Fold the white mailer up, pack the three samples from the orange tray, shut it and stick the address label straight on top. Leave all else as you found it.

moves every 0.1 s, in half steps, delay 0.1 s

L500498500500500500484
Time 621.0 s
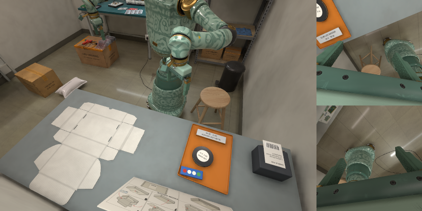C549 R392623526500600500439500579110e395574599 L518619381501600501444500583110e576580422

R502488496498484500500 L478496508492520506500
R504472488498458500484 L444492520482550514500
R504462482496442500500 L422486531474570518500
R504460480496438500500 L416482535468576518500
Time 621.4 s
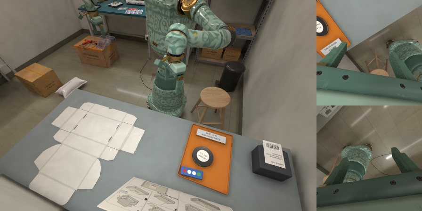C549 R392620524500600499424501565094e395573598 L510618383493600493465504594094e576581422

R504462480496438500500 L414478539466578518500
R504460480496438500500 L414474545466578518500e486534502
R504460480496438500500 L416476553474576510500
R504460482496438500500 L416484563486578498500
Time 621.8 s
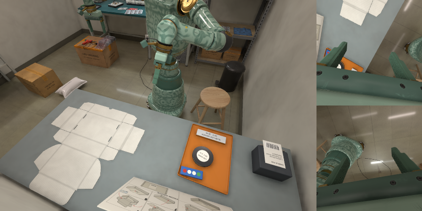C549 R393611519501600496403502525094e395572594 L492613392473594479519527595094e574586422

R502460480494438500500 L416484565494582488500
R502460480494438500500 L420480565494582482500
R504460480496438500500e500498472 L428470565490580480500
R506460482496438502500e500498470 L436464566488574480500
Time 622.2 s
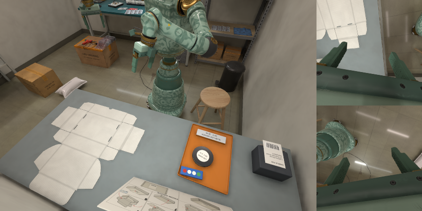C549 R393603515504600493402502479094e394570589 L475609406473596490571527565094e556591419

R504472486496454502500 L439468572498542478500
R502486494498480500500 L441480586514496474500
L453482586518458468500e418406499
L469478574512438464500e426386507
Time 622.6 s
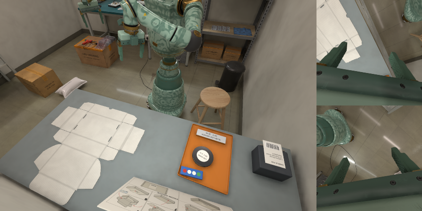C549 R394598513506600493411502454094e394570585 L462604422489599497586511550094e536582417

L486474554504428468500e448396512
L496478536500422478500
L498484526500418490500
L494490522500416500500
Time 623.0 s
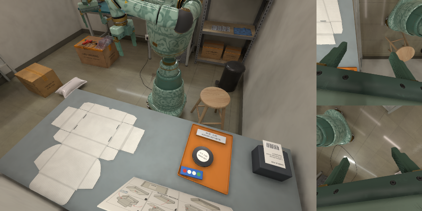C549 R394598513506600493411502454094e394570585 L459599433510599499548495587094e524561419

L488496520502416506500
L482498518504416510500
Re502500500 L476498514504416512500e508498498
L472496508504416514500e510508496
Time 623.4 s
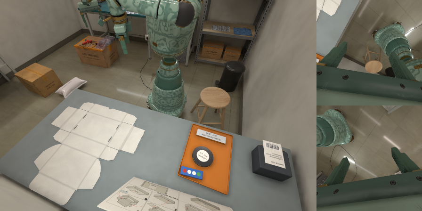C549 R394598513506600493411502454094e394570585 L456598437504600505488495599094e525555420

L478496504504438512500e510506496
L490500502502472506500
L498498500500494502500
hold
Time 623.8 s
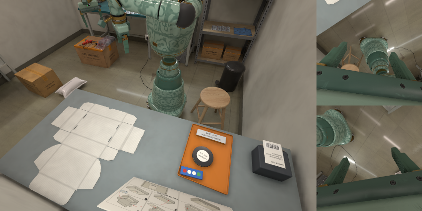C549 R394598513506600493411502454094e394570585 L452598437495600507454492588094e525556420

hold
hold
R500500500 L500502500
R500508500e500494504 L500508500
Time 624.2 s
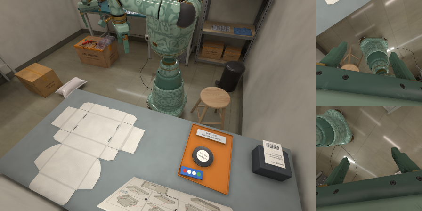C549 R394598513505600493411502454094e394570585 L452598437495600507454492588094e526556420

R500518500e496496508 L500518502e500508498
R500530500e494506508 L500528502e500518496
R500542500e492518506 L500540500e500532494
R498546500e492526506 L498548498502500500500e500538492
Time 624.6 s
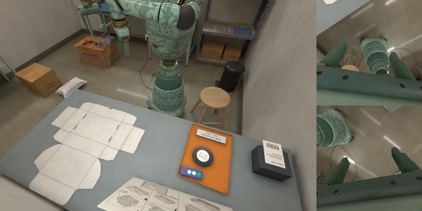C549 R394603513505600493411502454094e394570586 L452603437495600507454492589094e526558419

R500550500e492532504 L500552500e498542492
R502538500e492526502 L500538500e498532492
R502538502e492528502 L502538500e498534492
R502536502500500498500e492530502 L502536500e498534492
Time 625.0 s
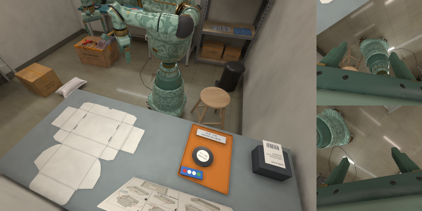C549 R394613512505600493411501454094e392576587 L451613437495600508454491588094e525566417

R500534500e492528500 L500534500e498532492
R500534500e490530498 L500534502e496532492
R500542500e490536500 L500542502e496538490
R500542500e490536500 L500542500e496540490
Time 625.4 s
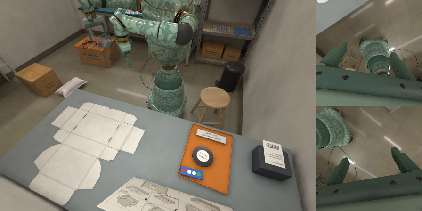C549 R394621512506600493411502454094e390583587 L451621437495600508454491588094e525573416

R502538500e490532500 L502538500e496536490
R502538502e490534500 L502538502e496538490
R502538502e490534500 L502538502e496536490
R500538500e490534498 L500536500e496536490
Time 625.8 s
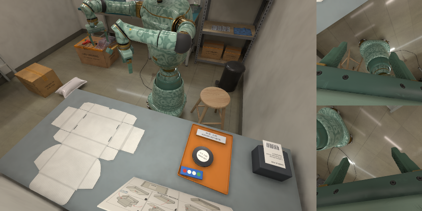C549 R394630512506600493411502454094e388590588 L451630437495600507454491588094e525581414

R502538500e490534498 L502538500e496536490
R502536502e490530500 L502536500e496534490
R502538502e488534500 L502538502e496538490
R502540502e488538498 L500542502e494540488
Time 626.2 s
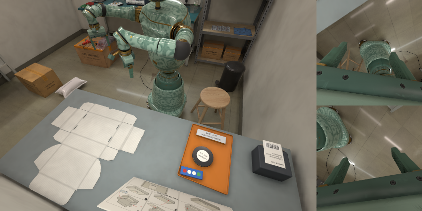C549 R394638513506600493411502454094e386597588 L452638437495600507454491588094e524589411

R500538500e488534498 L500540502e496538488
R502530502e488530498 L502530502e496534490
R504520502e492520500 L504518502e498524492
R502506502500500502500 L504506502
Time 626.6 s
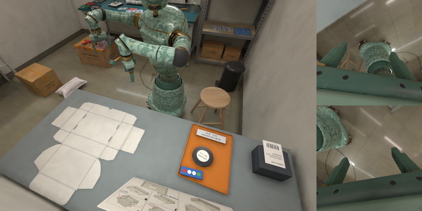C549 R394646513506600493411502454094e383606588 L451646437495600507454491588094e523598409

R502498502
hold
hold
hold
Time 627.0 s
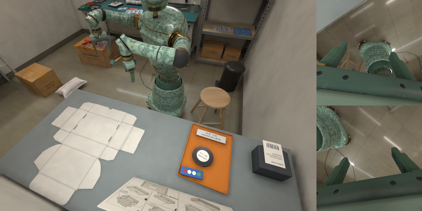C549 R394646513505600493411501454094e383605588 L452646437495600507454491588094e524598409

L500500500498500500500
hold
B502499502
B504499504
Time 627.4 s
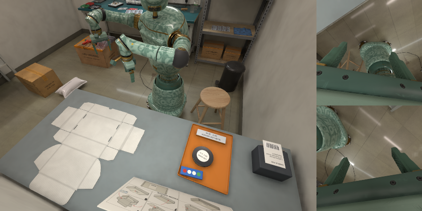C549 R394646513505600493411501454094e383605588 L452646437495600507454492589094e523598409

B505499505
B506498506
B508497508
B510497510
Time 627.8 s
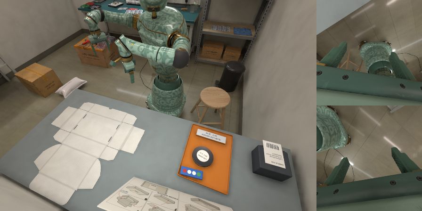C549 R392646510505600493412501453094e380605585 L451646435495600507453492588094e523598408

B511497512
B512496513
B513496514
B515496515
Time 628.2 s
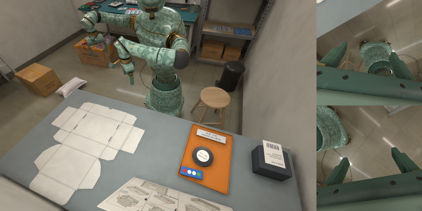C549 R389646503505600493414501449094e373605577 L451646431495600506449492586094e524598406

B517495517
B518495518
B518495519
B519494520
